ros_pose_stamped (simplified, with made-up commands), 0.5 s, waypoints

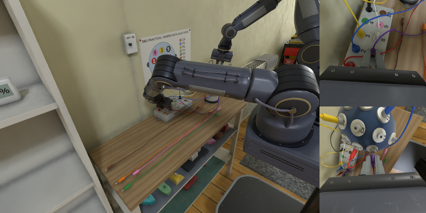R 477 -178 241, 19 2 -98, -90 -39 -19, 10. L 629 99 66, 12 -66 -74, -98 -18 0, 11. Base. Camera -1 703 577, 66 -56 -50, -68 -73 -9
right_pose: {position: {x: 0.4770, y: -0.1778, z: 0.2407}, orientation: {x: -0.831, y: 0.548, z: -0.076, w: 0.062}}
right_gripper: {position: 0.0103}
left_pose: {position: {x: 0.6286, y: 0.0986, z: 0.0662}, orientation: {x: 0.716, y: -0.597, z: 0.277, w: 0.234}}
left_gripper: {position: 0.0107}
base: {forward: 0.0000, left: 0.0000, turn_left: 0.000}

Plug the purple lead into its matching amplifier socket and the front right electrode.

right_pose: {position: {x: 0.4831, y: -0.1873, z: 0.2309}, orientation: {x: -0.830, y: 0.549, z: -0.076, w: 0.060}}
right_gripper: {position: 0.0000}
left_pose: {position: {x: 0.6283, y: 0.1001, z: 0.0524}, orientation: {x: 0.715, y: -0.601, z: 0.273, w: 0.229}}
left_gripper: {position: 0.0003}
